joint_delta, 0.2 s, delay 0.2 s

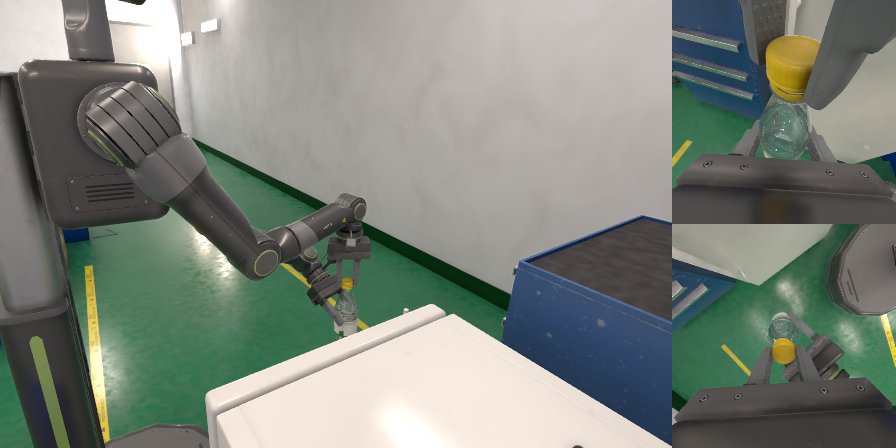R joints 35 -12 69 -7 -102 127, 575 -80 825, 1 0 -100, -92 40 -1, 32. L joints 31 -12 35 53 -46 -91, 576 -86 714, 28 -75 -59, -94 -34 -1, 58. Torso joints 763. Camera 54 -886 1342, 48 81 -35, 87 -50 4

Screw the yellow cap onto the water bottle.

R504501492500498620494 L495500509500500499496
